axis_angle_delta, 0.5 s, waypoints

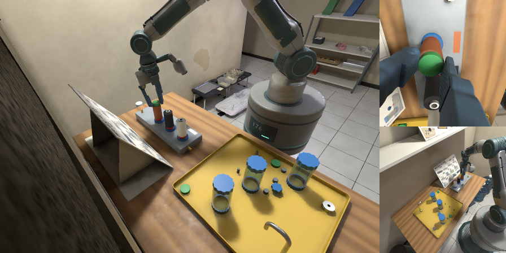R 528 -313 141, -9 6 -99, -96 25 10, 33. Base. Camera 857 328 569, -47 -61 -64, -77 63 -4

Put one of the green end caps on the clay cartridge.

position: 0.0 0.0 0.0; rotation: 0.74 0.67 0.00 0.1; gripper: 4.8
